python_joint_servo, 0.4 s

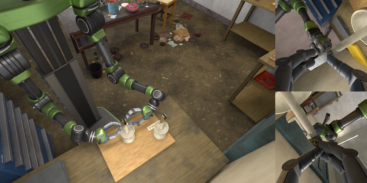R joints -4 -17 113 57 -35 -128, 488 -14 1037, 34 94 4, -86 29 42, 0, tips 0 -5 145, 12 5 146, -12 2 145. L joints 6 14 86 59 -96 -131, 505 51 1038, -40 -92 -4, 60 -23 -76, 22, tips 0 20 145, 12 -19 147, -12 -19 147. Torso joints 690. Base. Camera 826 -237 1890, -40 45 -80, 76 65 -1
right.servo_j([-0.063, -0.298, 1.966, 0.989, -0.610, -2.231])
right.gripper.move(0.000)
right.move_thumb(0.000, -0.005, 0.145)
right.move_index(0.012, 0.005, 0.146)
right.move_middle(-0.012, 0.002, 0.145)
left.servo_j([0.107, 0.248, 1.502, 1.033, -1.673, -2.282])
left.gripper.move(0.022)
left.move_thumb(0.000, 0.020, 0.145)
left.move_index(0.012, -0.019, 0.147)
left.move_middle(-0.012, -0.019, 0.147)
torso.move(0.690)
base.move(0.000, 0.000, 0.000)

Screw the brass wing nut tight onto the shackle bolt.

right.servo_j([-0.078, -0.293, 1.963, 0.972, -0.600, -2.214])
right.move_thumb(0.000, 0.003, 0.141)
right.move_index(0.012, -0.008, 0.139)
right.move_middle(-0.012, -0.002, 0.143)
left.servo_j([0.103, 0.248, 1.500, 1.034, -1.671, -2.282])
left.gripper.move(0.025)
left.move_thumb(0.000, 0.024, 0.146)
left.move_index(0.012, -0.020, 0.147)
